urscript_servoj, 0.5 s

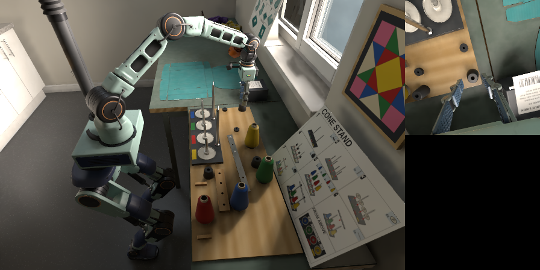R joints -38 53 -25 64 22 68 14, 598 269 80, -1 0 -100, 0 100 0, 54. Torso joints 276. Base. Camera 352 -696 727, 2 74 -67, 100 -6 -3
servoj([-0.6679, 0.9165, -0.4391, 1.1237, 0.3783, 1.1861, 0.2408])
rq_move(156)
set_torso([0.276])
set_base([0.000, 0.000, 0.0000])

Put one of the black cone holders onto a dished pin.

servoj([-0.6620, 0.9534, -0.4239, 1.1422, 0.3866, 1.1286, 0.2344])
